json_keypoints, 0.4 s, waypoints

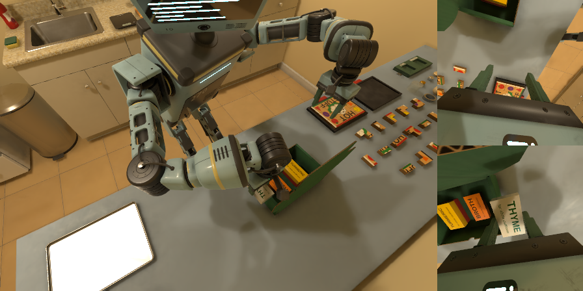R 552 -200 980, -1 0 -100, -22 -98 0, 51. L 554 160 1070, -1 0 -100, -98 21 1, 70. Base. Camera 643 -470 1584, -41 40 -82, 72 69 -2
{"right": {"points": [552.3, -199.8, 1100.3, 559.3, -165.1, 980.3, 544.0, -234.4, 980.4]}, "left": {"points": [554.9, 159.8, 1190.1, 509.8, 169.5, 1070.5, 597.7, 150.5, 1069.7]}, "base": [0.0, 0.0, 0.000]}

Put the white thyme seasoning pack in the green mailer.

{"right": {"points": [577.4, -114.2, 1082.3, 584.8, -80.4, 962.4, 570.2, -147.0, 962.1]}, "left": {"points": [554.9, 159.8, 1191.6, 510.2, 169.4, 1071.9, 598.0, 150.4, 1071.3]}}
